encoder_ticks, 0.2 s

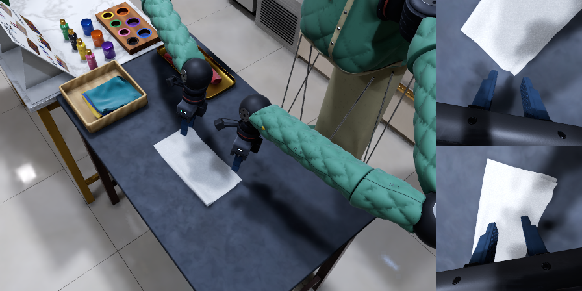R joints 73 34 -89 118 -121 86 139, 668 -16 103, 24 3 -97, -79 -57 -21, 35. L joints 76 52 -97 131 57 -82 29, 597 173 93, 24 3 -97, -78 -59 -21, 35. Torso joints 721. Base. Camera 992 712 1104, -30 -50 -81, -86 51 0
2873,2436,1037,3386,675,3021,3628,35,2911,2638,949,3533,2699,1113,2379,35,721,0,0,2048

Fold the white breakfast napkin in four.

2895,2403,1026,3346,723,3022,3528,35,2901,2639,970,3522,2737,1107,2459,35,721,0,0,2048
